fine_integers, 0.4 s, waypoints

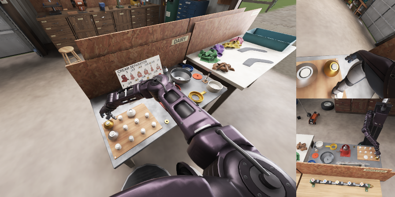R 513 122 104, -6 -8 -100, 54 84 -10, 81, tips 12 -8 104, 20 86 105, 5 86 105, -8 34 55, -18 33 50. Base. Head -18 50. Camera 125 -24 683, 61 -20 -77, -31 -95 0
51260,12246,10357,-8719,-29820,1403,8060,1249,-798,10403,1957,8636,10526,481,8590,10530,-802,3406,5531,-1767,3280,4985,0,0,0,-3134,8735

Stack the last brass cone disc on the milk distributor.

50903,14981,6289,-8061,-30099,1407,8060,1259,-721,10462,1981,8596,10508,477,8606,10529,-806,3413,5483,-1747,3280,4986,-5,5,0,-3131,8734
